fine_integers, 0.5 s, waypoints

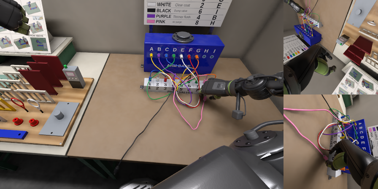R 315 -491 36, 26 -38 -89, 82 58 -1, 14, tips 15 26 124, 15 68 125, 7 43 74, -10 40 66, -21 39 59. L 663 138 333, 81 2 -59, 38 75 54, 14, tips 15 -26 124, 15 -68 126, 6 -43 74, -10 -40 66, -21 -39 60. Base. Head -26 49. Camera 92 -36 505, 59 -29 -75, -44 -90 0
31523,-49065,3570,12432,24023,-3152,1433,1490,2614,12418,1518,6783,12522,664,4310,7390,-983,4044,6605,-2120,3879,5922,66333,13776,33321,7806,20954,4169,1431,1509,-2606,12424,1517,-6758,12553,616,-4317,7403,-954,-4001,6583,-2144,-3881,5977,0,0,0,-4522,8509

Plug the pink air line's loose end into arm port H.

31611,-48885,1970,11010,21287,-4694,1480,1501,2599,12455,1518,6683,12522,656,4375,7351,-984,4049,6572,-2094,3881,5922,66312,13726,33314,7815,20960,4170,1395,1586,-2536,12438,1514,-6788,12527,630,-4319,7413,-959,-4001,6566,-2143,-3881,5960,3,1,3,-4500,8510
